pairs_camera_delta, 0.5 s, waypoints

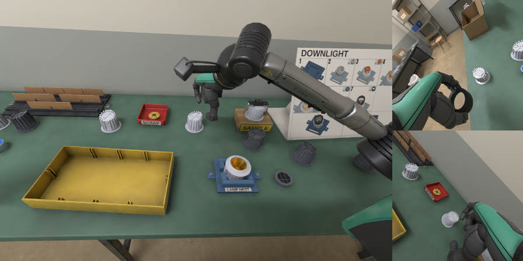R 20 -54 472, -6 70 71, -35 -68 64, 32, tips 16 14 109, 16 79 109, 6 44 74, -10 40 66, -22 39 60. L -484 79 292, -5 72 69, 92 -24 32, 50, tips 14 -14 124, 24 -78 126, 6 -79 125, -10 -43 56, -22 -42 51. Base. Camera 1285, 5 -73 -69

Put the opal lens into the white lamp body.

R: position x=+0 y=+0 z=+0 rotation rx=-0.1 ry=+0.0 rz=-0.1 grip=+1 thumb thumb_x=+0 thumb_y=+0 thumb_z=+0 index index_x=+0 index_y=+0 index_z=+0 middle middle_x=+0 middle_y=+0 middle_z=+0 ring ring_x=+0 ring_y=+0 ring_z=+0 little little_x=+0 little_y=+0 little_z=+0 | L: position x=+0 y=+0 z=+0 grip=-15 thumb thumb_x=+3 thumb_y=-34 thumb_z=-8 index index_x=-2 index_y=+16 index_z=-2 middle middle_x=+0 middle_y=+17 middle_z=-5 ring ring_x=+0 ring_y=+1 ring_z=+0 little little_x=+1 little_y=+1 little_z=+1 | base forward=-15 left=-21 turn_left=-2.4
